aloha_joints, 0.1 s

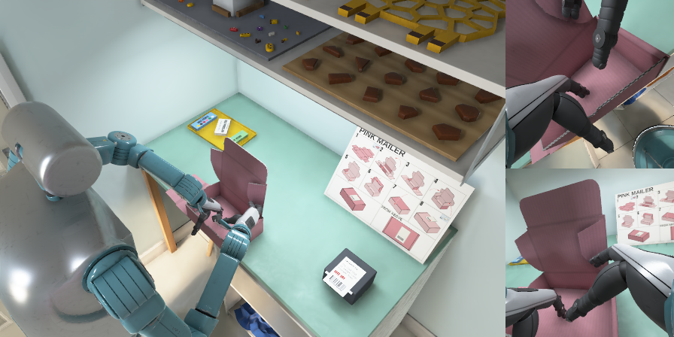R joints 9 13 -17 111 31 -51 45, 487 -65 924, 15 78 -61, 99 -17 3, 96, tips 15 -12 123, 21 104 125, 4 107 125. L joints 64 17 -89 96 42 -83 84, 411 19 838, -34 -1 -94, -94 -3 34, 96, tips 15 12 123, 21 -105 124, 4 -110 125. Torso joints 349. Base. Camera 4 -687 1962, 46 51 -73, 73 -69 -3
[1.122, 0.292, -1.556, 1.673, 0.741, -1.454, 1.464, 1.00, 0.015, 0.012, 0.123, 0.021, -0.105, 0.124, 0.004, -0.110, 0.125, 0.157, 0.226, -0.288, 1.945, 0.550, -0.882, 0.794, 1.00, 0.015, -0.012, 0.123, 0.021, 0.104, 0.125, 0.004, 0.107, 0.125, 0.349, 0.000, 0.000, 0.000]

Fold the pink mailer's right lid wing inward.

[1.112, 0.288, -1.552, 1.637, 0.776, -1.432, 1.431, 1.00, 0.015, 0.012, 0.124, 0.021, -0.105, 0.125, 0.006, -0.115, 0.125, 0.083, 0.296, -0.259, 2.019, 0.658, -0.876, 0.782, 1.00, 0.015, -0.012, 0.123, 0.021, 0.108, 0.124, 0.005, 0.108, 0.125, 0.348, 0.000, 0.000, 0.000]
